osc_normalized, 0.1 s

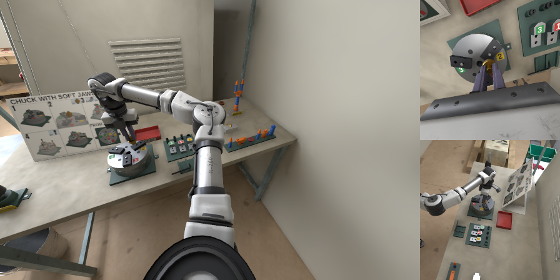R 758 250 151, 1 0 -100, 10 -99 0, 13. Base. Camera 252 -14 547, 73 -12 -67, -16 -99 0

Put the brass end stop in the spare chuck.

[-0.035, 0.070, -0.033, 0.000, 0.000, 0.000, 0.99, 0.000, 0.000, 0.000]
